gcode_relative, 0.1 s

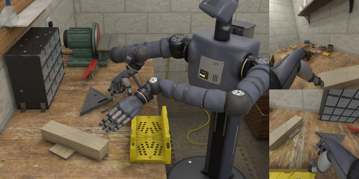R 498 -259 125, 29 35 -89, 41 -89 -22, 21, tips 17 22 107, 17 72 108, 6 44 74, -10 40 66, -22 39 60. L 695 -104 177, 53 -41 -74, -84 -39 -38, 96, tips 15 10 124, 21 -104 125, 4 -104 126, -13 -104 122, -28 -103 103. Camera 1267 602 842, -61 -61 -50, -71 71 0

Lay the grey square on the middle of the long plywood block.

T1 G91 G1 X0.9 Y-12.3 Z-0.1 A-2.5 B0.9 C-2.3 S11.0
T1 M100 (thumb) 0.4 2.3 -0.6
T1 M100 (index) 0.3 2.1 -1.1
T2 G91 G1 X-9.4 Y17.4 Z8.1 A0.6 B-2.6 C1.5 S96.0
